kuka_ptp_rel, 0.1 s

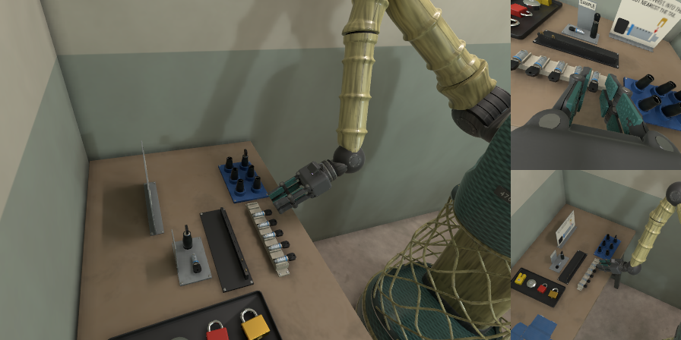R joints 138 28 8 135 7 57 150, 709 -292 66, 86 -8 -50, -9 -100 -1, 27. Torso joints 543. Base. Camera 1097 240 676, -39 -69 -61, -90 43 9

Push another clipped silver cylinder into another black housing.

PTP_REL {A1 -0.54, A2 -0.41, A3 0.32, A4 -0.59, A5 0.80, A6 -0.03, A7 0.04}
